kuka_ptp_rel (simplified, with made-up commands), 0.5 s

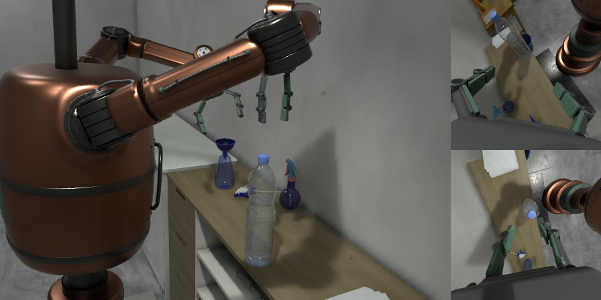R joints 111 54 -83 85 -65 96 -37, 528 -97 467, 0 0 -100, -100 -3 0, 60. L joints 89 88 -92 105 -40 58 -122, 501 199 364, 2 -62 -78, -64 59 -49, 138. Torso joints 437. Camera -90 -1162 755, 39 87 -31, 92 -40 2

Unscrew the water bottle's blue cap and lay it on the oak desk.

R: PTP_REL {A1 3.56, A2 0.79, A3 -6.79, A4 2.11, A5 3.25, A6 -4.51, A7 46.90}
L: PTP_REL {A1 -20.84, A2 -7.54, A3 4.75, A4 2.66, A5 22.88, A6 -14.67, A7 -8.58}
